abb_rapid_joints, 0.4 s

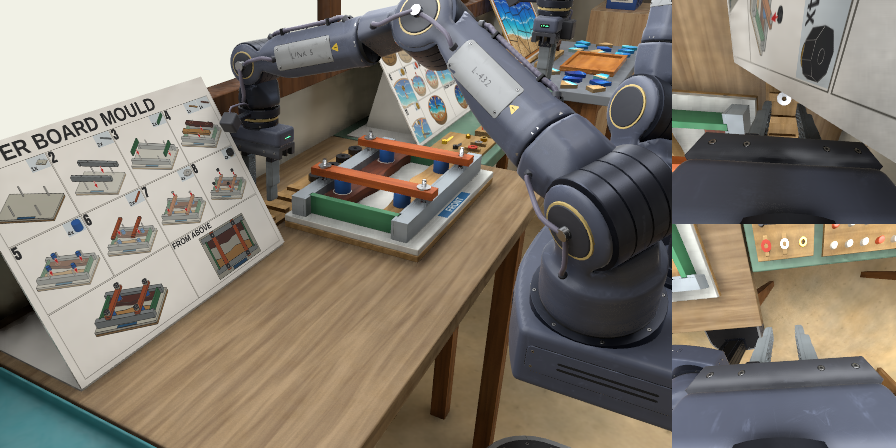R joints 41 0 1 100 -16 67 -35, 301 -484 193, 0 0 -100, 0 -100 0, 31. L joints -33 75 -53 47 30 75 92, 637 66 62, 0 4 -100, 100 -1 0, 35. Torso joints 449. Base. Camera 5 892 515, 45 -77 -45, -86 -50 0
T_ROB_R: MoveAbsJ [40.7,0.4,1.0,100.0,-16.4,67.2,-34.8], vmax, fine, tool0;
T_ROB_R: g_MoveTo 30.9;
T_ROB_L: MoveAbsJ [-33.3,74.7,-53.1,47.3,29.6,75.0,91.5], vmax, fine, tool0;
T_ROB_L: g_MoveTo 34.9;
Set_torso [449.2];
Set_base [0.0,0.0,0.0];

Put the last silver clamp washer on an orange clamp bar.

T_ROB_L: MoveAbsJ [-32.5,76.5,-52.3,48.3,30.0,72.2,91.2], vmax, fine, tool0;
Set_base [0.1,0.0,0.0];
